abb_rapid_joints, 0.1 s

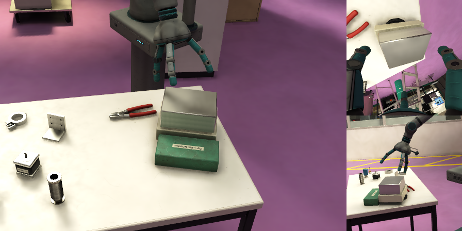R joints -66 0 22 100 14 30 -45, 295 547 218, 8 50 -86, -20 86 47, 184, tips 0 -106 179, 91 53 179, -91 53 179. Camera 1053 1355 935, -53 -57 -62, -77 64 7
MoveAbsJ [-66.1,-0.4,21.6,99.7,14.4,30.5,-44.6], vmax, fine, tool0;
g_MoveTo 184.5;
Set_thumb [0.0,-105.7,178.9];
Set_index [91.4,52.8,179.0];
Set_middle [-91.3,52.7,179.0];

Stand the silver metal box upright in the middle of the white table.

MoveAbsJ [-61.5,4.2,22.0,94.3,22.1,36.4,-63.4], vmax, fine, tool0;
Set_thumb [0.0,-105.5,178.9];
Set_index [91.2,52.7,179.0];
Set_middle [-91.2,52.7,179.0];
